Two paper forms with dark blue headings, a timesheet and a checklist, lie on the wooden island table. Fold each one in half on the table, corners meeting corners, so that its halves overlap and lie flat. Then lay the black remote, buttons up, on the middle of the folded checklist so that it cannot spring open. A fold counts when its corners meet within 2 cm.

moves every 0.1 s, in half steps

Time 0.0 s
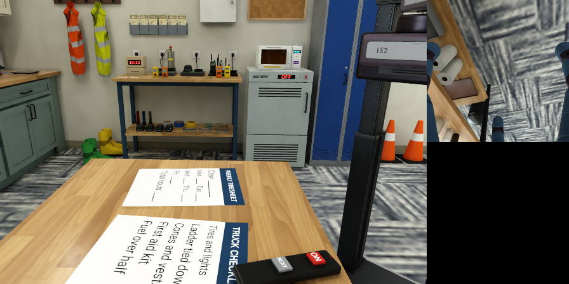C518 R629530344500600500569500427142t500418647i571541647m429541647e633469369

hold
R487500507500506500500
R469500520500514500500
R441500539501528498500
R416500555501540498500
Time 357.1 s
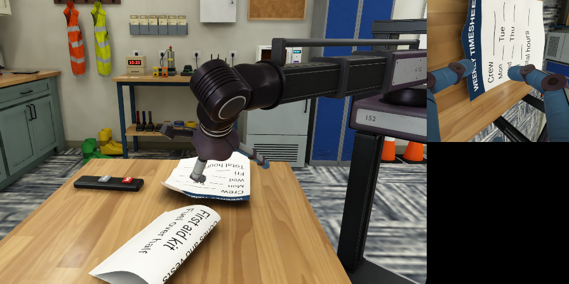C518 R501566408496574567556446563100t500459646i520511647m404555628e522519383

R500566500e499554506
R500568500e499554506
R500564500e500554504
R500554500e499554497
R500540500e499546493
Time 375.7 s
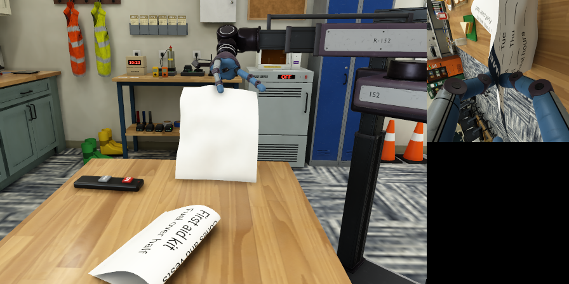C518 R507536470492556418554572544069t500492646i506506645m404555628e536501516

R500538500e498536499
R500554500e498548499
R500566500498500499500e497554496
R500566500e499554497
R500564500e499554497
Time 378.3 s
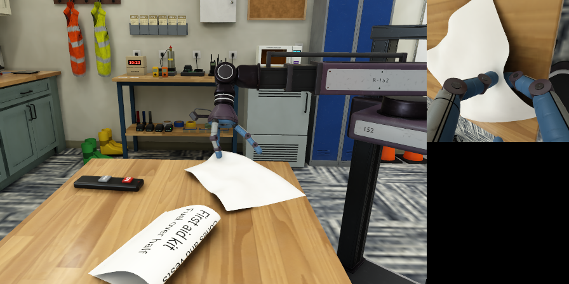C518 R506581467495586450557544569069t500492646i506506646m404555628e534528497

hold
hold
hold
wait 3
R503500499500504500500
R507500499500510500500
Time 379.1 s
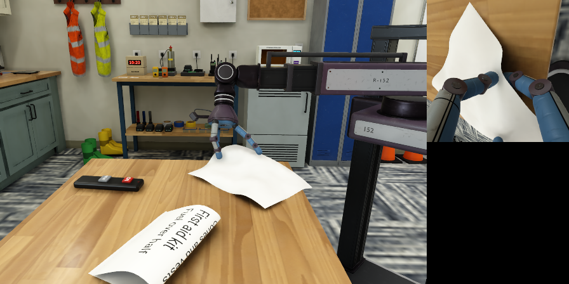C518 R506582467495587451558543569069t500492646i506506646m404555628e534528496

R512500499500516500500
R516500499502520501500
R516500499502524501500
R518500500500526500500
R518498500500526500500
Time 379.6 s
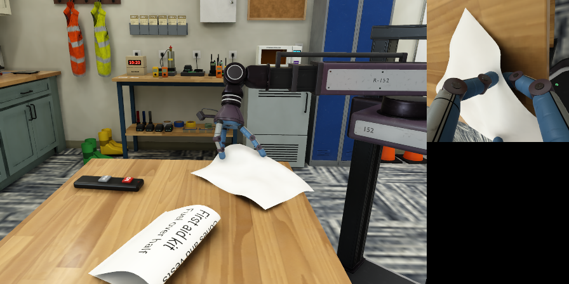C518 R509582467487587452568543560069t500492646i506506646m404555628e542528495

R519498499500526500500
R519498499500524500500
R519498499497524501500
R518498500497524501500
R518498500497526501500
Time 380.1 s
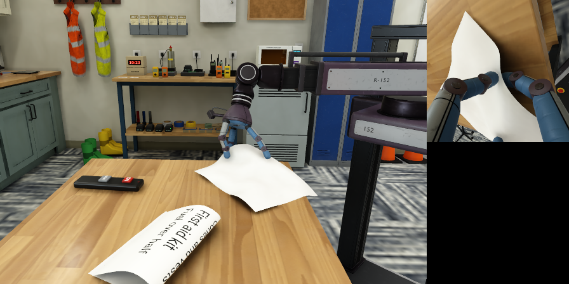C518 R513581466478586455578544545069t500492646i506506646m404555628e552528494

R515498501497522501500
R512498499497516501500
hold
R503500499
hold
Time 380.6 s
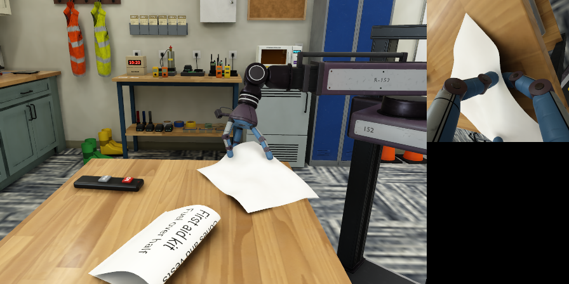C518 R515581466473586457582544536069t500492646i506506646m404555628e557528493

hold
R491502500500494500500
R483502498503486499500
R469504495503476499500
R461504493505468498500
R455504492503462499500
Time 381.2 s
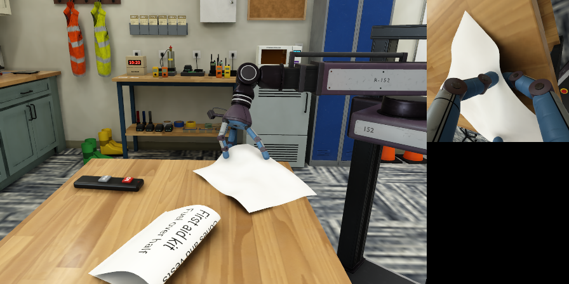C518 R511581466478587455577543547069t500492646i506506646m404555628e549528493

R453504491503460499500
R453502491501460498500
R455500492501462498500
R455498492500462500500
R455498492498460499500
